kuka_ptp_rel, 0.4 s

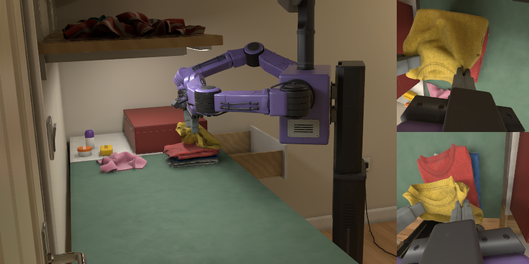R joints 119 34 45 76 -19 -87 19, 572 -223 932, -12 21 -97, 47 -85 -24, 5. L joints 89 4 93 76 -65 -95 -50, 516 -119 933, 11 -22 -97, -47 85 -24, 5. Torso joints 704. Base. Camera -62 1891 1398, 26 -94 -22, -96 -26 -4

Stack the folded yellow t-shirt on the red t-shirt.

R: PTP_REL {A1 -4.15, A2 -3.32, A3 1.00, A4 -5.56, A5 0.43, A6 0.39, A7 -1.58}
R: GRIP(0.0)
L: PTP_REL {A1 -1.66, A2 0.59, A3 -0.61, A4 -2.18, A5 -1.54, A6 1.80, A7 -3.56}
L: GRIP(0.0)
SET_torso({t1 -1.4})
